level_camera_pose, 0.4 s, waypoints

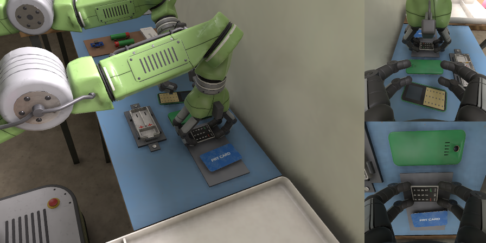R 75 506 463, 0 100 0, 92 0 40, 47, tips 19 -32 135, 18 30 134, -18 31 134, -18 -31 134. L 33 449 569, 31 60 -73, -92 0 -40, 53, tips 18 35 134, 18 -34 134, -18 -34 134, -18 34 134. Base. Camera 513, 4 71 71, 100 -5 0
R519626366500600500592500540047t500500500i500500500m500500500r500500500 L508612392531560427408500460053t500500500i500500500m500500500r500500500 B500500500

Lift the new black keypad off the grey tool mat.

R519621366500600500592500540041t500502496i500497497m500497497r500503496
